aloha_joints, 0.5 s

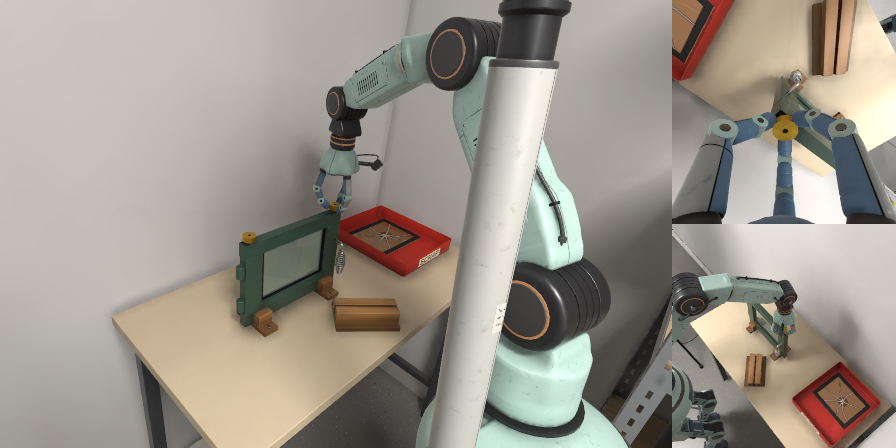R joints -2 27 86 0 59 -118, 534 18 1009, 0 0 -100, -51 86 0, 23, tips 0 -19 146, 18 9 146, -17 11 146. Torso joints 274. Base. Camera -270 519 1450, 75 -47 -46, -48 -87 11
[-0.033, 0.470, 1.500, -0.004, 1.038, -2.068, 0.16, 0.000, -0.019, 0.146, 0.018, 0.009, 0.146, -0.017, 0.011, 0.146, 0.274, 0.000, 0.000, 0.000]

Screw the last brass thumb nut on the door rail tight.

[-0.032, 0.468, 1.501, -0.001, 1.036, -0.892, 0.06, 0.000, -0.008, 0.141, 0.003, 0.003, 0.139, -0.005, 0.002, 0.140, 0.274, 0.000, 0.000, 0.000]
